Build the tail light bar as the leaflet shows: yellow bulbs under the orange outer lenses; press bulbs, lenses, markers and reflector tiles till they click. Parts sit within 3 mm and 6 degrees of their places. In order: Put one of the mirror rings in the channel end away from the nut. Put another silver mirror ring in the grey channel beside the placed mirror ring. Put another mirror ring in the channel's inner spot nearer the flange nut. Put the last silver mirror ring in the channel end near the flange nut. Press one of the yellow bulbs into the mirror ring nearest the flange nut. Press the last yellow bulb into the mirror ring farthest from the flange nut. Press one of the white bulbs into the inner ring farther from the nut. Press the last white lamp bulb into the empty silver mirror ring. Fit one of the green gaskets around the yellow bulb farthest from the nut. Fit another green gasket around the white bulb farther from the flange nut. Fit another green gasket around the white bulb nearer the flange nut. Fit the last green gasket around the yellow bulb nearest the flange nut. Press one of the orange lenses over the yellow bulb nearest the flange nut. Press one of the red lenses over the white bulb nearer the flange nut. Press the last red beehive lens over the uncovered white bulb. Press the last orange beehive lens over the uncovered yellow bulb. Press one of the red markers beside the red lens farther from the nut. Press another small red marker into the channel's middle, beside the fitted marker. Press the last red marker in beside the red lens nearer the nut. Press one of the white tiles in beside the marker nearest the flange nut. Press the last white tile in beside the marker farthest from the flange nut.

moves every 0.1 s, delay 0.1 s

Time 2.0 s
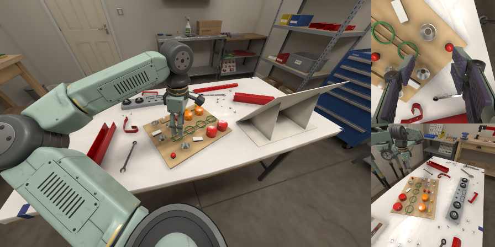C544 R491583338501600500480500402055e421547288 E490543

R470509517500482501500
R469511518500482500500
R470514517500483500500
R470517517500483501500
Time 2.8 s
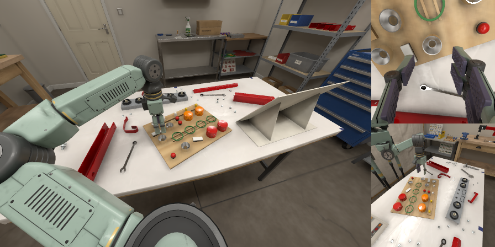C544 R469596350500600500526500403055e416552280 E490543

hold
hold
R500502500
R500514500
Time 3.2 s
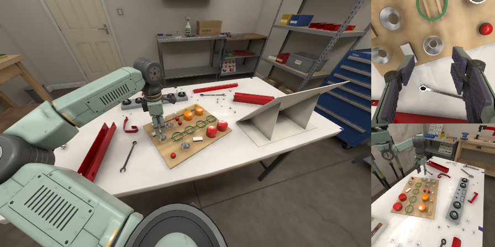C544 R469596351500600500527500404055e415552280 E490543

R500527500
R501533500
R501532500
R501526500500500500500
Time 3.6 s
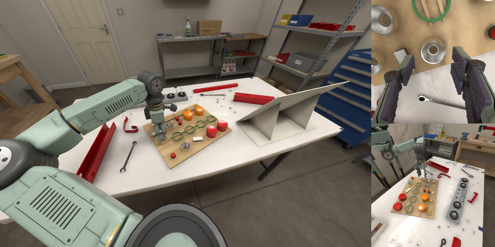C544 R469608351500600500527500404055e414557280 E490543

R500518499
R500510500
hold
hold
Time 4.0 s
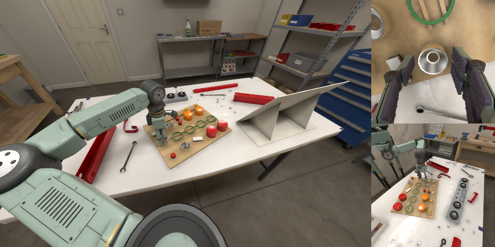C544 R469615351500600500527500404055e413561280 E490543

hold
R500499500500500500460
R500500500500500500460
R500500500500500500460
R500500500500500500460
R500500500500500500460
